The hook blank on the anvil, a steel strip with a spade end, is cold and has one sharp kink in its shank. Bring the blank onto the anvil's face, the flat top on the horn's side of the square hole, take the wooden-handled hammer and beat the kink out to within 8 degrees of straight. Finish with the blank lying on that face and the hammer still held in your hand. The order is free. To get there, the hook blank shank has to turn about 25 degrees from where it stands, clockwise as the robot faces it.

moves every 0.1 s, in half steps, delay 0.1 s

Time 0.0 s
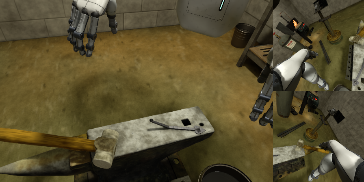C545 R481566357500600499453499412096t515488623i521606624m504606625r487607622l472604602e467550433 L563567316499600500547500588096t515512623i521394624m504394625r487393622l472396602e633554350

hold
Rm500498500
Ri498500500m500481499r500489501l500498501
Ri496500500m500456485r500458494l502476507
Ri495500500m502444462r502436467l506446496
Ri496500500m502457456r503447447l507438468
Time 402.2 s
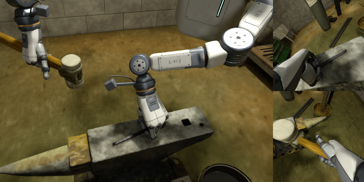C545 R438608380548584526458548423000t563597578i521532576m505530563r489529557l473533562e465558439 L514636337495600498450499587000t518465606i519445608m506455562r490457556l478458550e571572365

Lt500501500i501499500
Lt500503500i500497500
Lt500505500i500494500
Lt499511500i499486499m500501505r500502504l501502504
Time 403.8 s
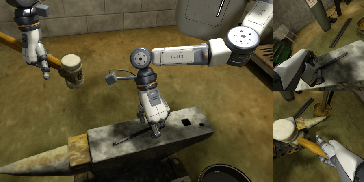C545 R438608380548584526458548423000t563597578i521532576m505530563r489529557l473533562e465558439 L515627337494600498451499587018t517476606i517430608m506456574r490459566l479461560e574569361

L559460507497510509500e579480446
L575466509496514512500e601492449
L582462512496516514500e610492457
L589460512495518516500e617484465
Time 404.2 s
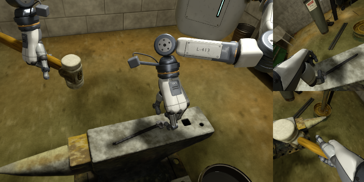C545 R438608380548584526458548423000t563597578i521532576m505530563r489529557l473533562e465558439 L530619339485599497460497591018t517476606i517430608m506456574r490459566l479461560e594565350

L589460512495518516500
L589460512495518516500
L589460512495518516500
L585462514496518514500
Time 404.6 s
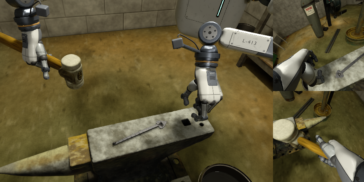C545 R438608380548584526458548423000t563597578i521532576m505530563r489529557l473533562e465558439 L549610341472596496473497596018t517476606i517430608m506456574r490459566l479461560e621561348

L576466512496516512500
L560474509497512509500
L541484507498508507500
L523490505499506503500
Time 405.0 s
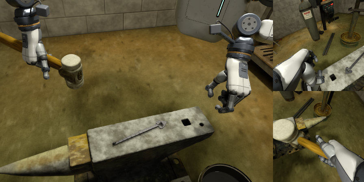C545 R438608380548584526458548423000t563597578i521532576m505530563r489529557l473533562e465558439 L561605343465593496482497598018t517476606i517430608m506456574r490459566l479461560e641558353

hold
L503498501
hold
hold
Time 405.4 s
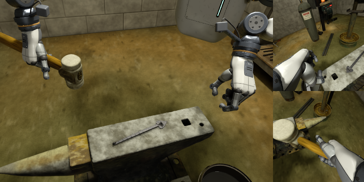C545 R438608380548584526458548423000t563597578i521532576m505530563r489529557l473533562e465558439 L562604343465593497484497599018t517476606i517430608m506456574r490459566l479461560e642557354

L502500499
hold
hold
hold
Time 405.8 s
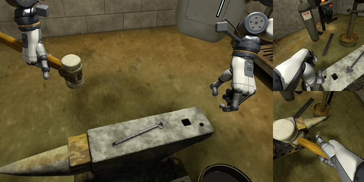C545 R438608380548584526458548423000t563597578i521532576m505530563r489529557l473533562e465558439 L562604343465593497484497599018t517476606i517430608m506456574r490459566l479461560e642557354

hold
hold
hold
hold
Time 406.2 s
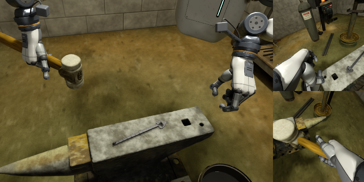C545 R438608380548584526458548423000t563597578i521532576m505530563r489529557l473533562e465558439 L562604343465593497484497599018t517476606i517430608m506456574r490459566l479461560e643557354

hold
hold
hold
hold
